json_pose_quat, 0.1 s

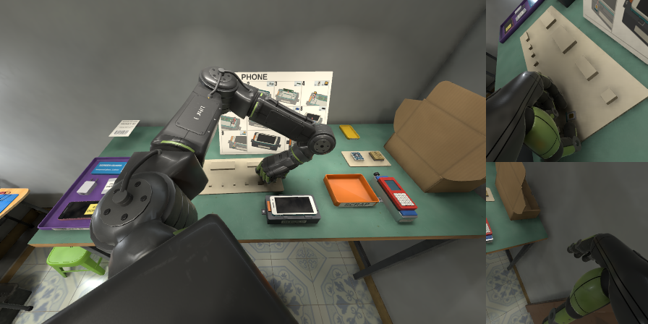R 421 -255 419, 0 0 -100, 100 0 0, 96, tips 15 -12 123, 21 106 124, 4 106 125, -13 107 122, -28 104 102. L 382 301 6, 0 2 -100, 76 -65 -2, 12, tips 18 -28 106, 17 -66 108, 6 -43 74, -10 -40 66, -22 -39 59. Base. Head 52 46. Camera 72 63 483, 43 55 -72, 79 -62 0
{"right": {"position": [0.421, -0.255, 0.419], "rotation": [0.002, -0.707, -0.707, 0.000], "gripper": 0.096, "thumb": [0.015, -0.012, 0.123], "index": [0.021, 0.106, 0.124], "middle": [0.004, 0.106, 0.125], "ring": [-0.013, 0.107, 0.122], "little": [-0.028, 0.104, 0.102]}, "left": {"position": [0.382, 0.301, 0.006], "rotation": [0.010, -0.909, -0.417, -0.002], "gripper": 0.012, "thumb": [0.018, -0.028, 0.106], "index": [0.017, -0.066, 0.108], "middle": [0.006, -0.043, 0.074], "ring": [-0.010, -0.040, 0.066], "little": [-0.022, -0.039, 0.059]}, "base": [0.000, 0.000, 0.000], "head": [0.906, 0.803]}

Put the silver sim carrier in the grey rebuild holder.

{"left": {"position": [0.381, 0.301, 0.005], "rotation": [0.011, -0.916, -0.401, -0.002], "thumb": [0.017, -0.028, 0.106], "index": [0.017, -0.066, 0.107]}}
